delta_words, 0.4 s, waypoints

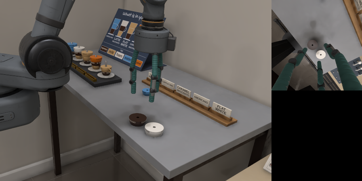R 53 328 760, 0 100 1, 71 -1 71, 74. Base. Camera 444, 2 39 92, 100 -5 0

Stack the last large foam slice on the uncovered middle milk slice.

R right 22 down 35 near 51 ccw 3 B500500500
